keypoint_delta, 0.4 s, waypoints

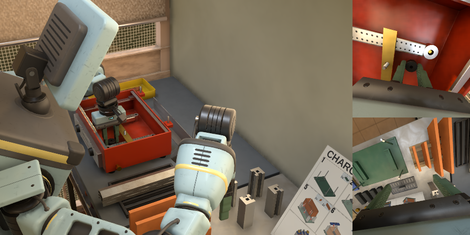R 88 701 776, 0 100 0, -37 0 93, 110. L -231 900 1298, 0 100 0, -89 0 -46, 29. Base. Camera 943, 0 53 85, 100 0 0

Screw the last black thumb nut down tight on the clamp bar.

L500483500525500513475500487 B500500500
